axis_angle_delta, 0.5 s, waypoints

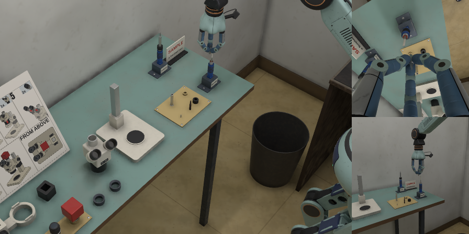R 584 -89 993, 1 1 -100, -39 92 0, 2, tips 0 -8 147, 10 6 147, -6 4 146. Camera 82 1291 2156, 28 -63 -72, -90 -44 3

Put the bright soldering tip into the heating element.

position: -0.2 -2.3 0.1; rotation: -0.86 0.50 0.05 0.2; gripper: 0.0; thumb: 0.0 0.7 -0.3; index: -0.8 -0.6 -0.5; middle: 0.6 -0.3 -0.3
